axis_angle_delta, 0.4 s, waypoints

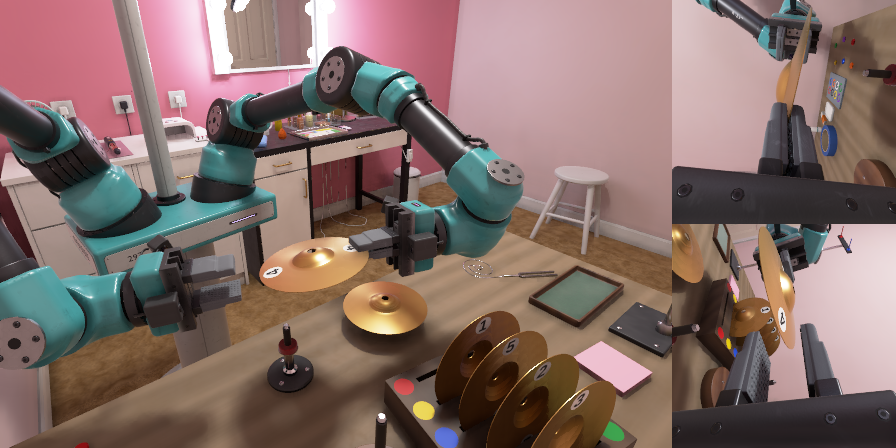R 626 -167 190, 49 87 7, -4 -6 100, 30. L 709 -4 205, -42 -91 -1, 10 -4 -99, 1. Camera 1029 -353 471, -65 62 -44, 69 72 -2

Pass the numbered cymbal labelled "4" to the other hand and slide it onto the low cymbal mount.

right position: -0.1 0.1 -0.3; rotation: 0.91 -0.29 -0.30 1.7
left position: -0.3 -0.2 -0.8; rotation: -0.42 0.79 0.44 9.4; gripper: 0.3
